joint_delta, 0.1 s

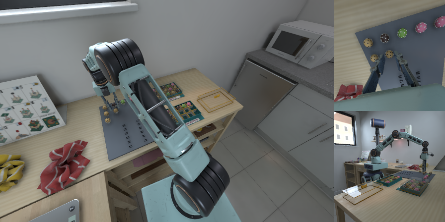R joints -22 49 0 68 -1 62 17, 609 231 67, 1 -1 -100, 10 -100 1, 34. Torso joints 393. Base. Camera -7 107 626, 62 -23 -75, -35 -93 0

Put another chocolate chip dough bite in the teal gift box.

R500510500509500482500500
